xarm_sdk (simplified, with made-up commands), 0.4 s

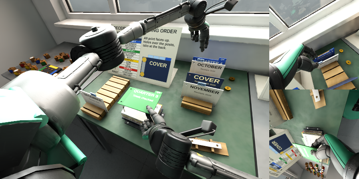R 370 210 867, 58 81 -6, 2 -9 -100, 0, tips 15 40 124, 23 53 125, 6 52 125, -10 43 56, -22 42 51. L 756 160 943, 3 -23 -97, -99 -14 0, 14, tips 15 -32 125, 24 -62 126, 7 -61 126, -10 -40 66, -21 -39 59. Base. Head 38 36. Camera 153 54 1238, 52 50 -70, 60 -79 -12
right.set_servo_cartesian([370.2, 209.9, 866.7, -93.6, -3.9, -35.1])
right.set_gripper_position(0)
right.move_thumb(14.9, 40.0, 123.8)
right.move_index(22.8, 53.1, 125.2)
right.move_middle(5.9, 52.2, 124.9)
right.move_ring(-10.1, 42.9, 55.8)
right.move_little(-22.0, 41.8, 50.9)
left.set_servo_cartesian([755.9, 159.8, 942.8, 179.7, -13.4, -81.9])
left.set_gripper_position(126)
left.move_thumb(14.9, -32.2, 124.6)
left.move_index(23.9, -61.7, 125.7)
left.move_middle(6.8, -61.2, 125.6)
left.move_ring(-9.6, -40.2, 65.7)
left.move_little(-21.0, -38.9, 59.4)
base.move(0.0, 0.0, 0.0)
head.move(38.0, 35.7)

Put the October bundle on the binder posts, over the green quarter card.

right.set_servo_cartesian([370.1, 209.7, 860.7, -93.5, -4.1, -35.0])
right.set_gripper_position(1)
right.move_thumb(17.2, 61.0, 114.8)
right.move_index(20.9, 43.0, 121.1)
right.move_middle(5.2, 41.7, 119.3)
right.move_ring(-10.2, 43.2, 55.6)
right.move_little(-21.3, 41.0, 50.8)
left.set_servo_cartesian([761.2, 158.4, 909.6, 180.6, -13.5, -81.7])
left.set_gripper_position(131)
left.move_thumb(15.0, -32.3, 124.8)
left.move_index(24.4, -62.6, 125.0)
left.move_ring(-9.7, -40.3, 65.4)
left.move_little(-20.8, -39.5, 58.7)
